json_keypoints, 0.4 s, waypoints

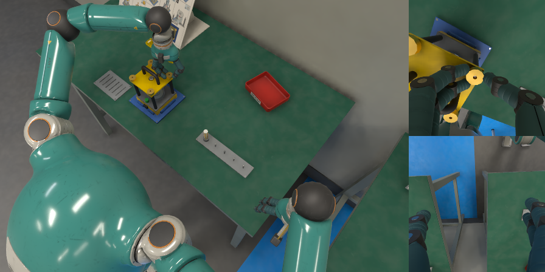R 322 -427 203, 1 1 -100, 0 100 1, 126, tips 0 -75 146, 12 74 147, -12 74 147. L 512 161 153, 0 -1 -100, 41 -91 0, 17, tips 0 17 145, 12 -18 147, -12 -16 146. Base. Camera 98 -376 968, 33 31 -89, 65 -76 -2
{"right": {"points": [320.8, -427.8, 323.4, 321.7, -499.8, 202.8, 321.9, -353.7, 204.1], "thumb": [0.0, -74.9, 145.6], "index": [11.5, 73.7, 146.7], "middle": [-11.5, 73.7, 146.7]}, "left": {"points": [511.9, 161.5, 272.5, 519.1, 144.0, 152.6, 504.0, 177.6, 152.5], "thumb": [0.0, 16.9, 145.0], "index": [11.5, -18.0, 146.5], "middle": [-11.5, -16.1, 146.1]}, "base": [0.0, 0.0, 0.000]}

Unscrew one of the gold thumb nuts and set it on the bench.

{"right": {"points": [321.0, -427.9, 323.4, 321.9, -499.9, 202.8, 322.1, -353.8, 204.0], "index": [11.5, 73.6, 146.8]}, "left": {"points": [510.3, 160.8, 271.4, 502.3, 142.5, 151.3, 518.2, 180.3, 151.5], "thumb": [0.0, 19.3, 144.9], "index": [11.5, -19.5, 145.4], "middle": [-11.5, -19.0, 146.1]}}
